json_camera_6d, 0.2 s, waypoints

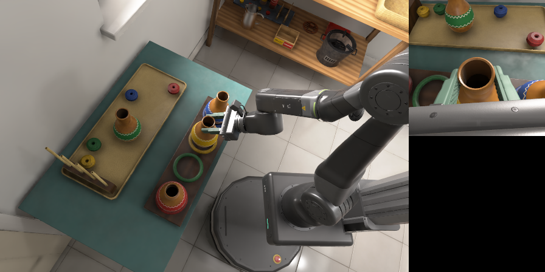R 12 -43 904, -84 0 55, 26 -88 40, 46. Base. Camera 991, 13 -38 -91
{"arm": {"position": [0.012, -0.043, 0.904], "rotation": [-0.483, -0.479, -0.733, 0.262, -0.878, 0.401], "gripper": 0.046}, "base": [0.000, 0.000, 0.000]}

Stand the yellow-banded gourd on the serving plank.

{"arm": {"position": [0.010, -0.039, 0.915], "rotation": [-0.482, -0.478, -0.735, 0.250, -0.878, 0.408], "gripper": 0.035}, "base": [0.000, 0.000, -0.001]}
